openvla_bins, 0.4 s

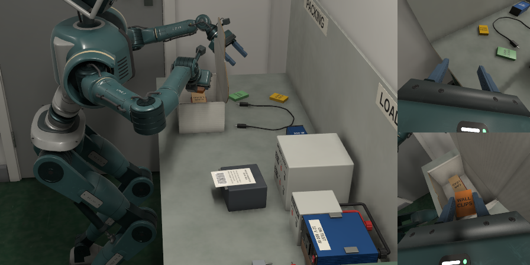R 2 -159 1946, 20 18 96, 97 13 -22, 41. L 162 -303 2368, 68 72 -13, -65 51 -56, 68. Base. Camera 1013, 0 -86 -50

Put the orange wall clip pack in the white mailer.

125 98 199 138 84 101 90 128 128 128 128 128 128 157 128 128 128
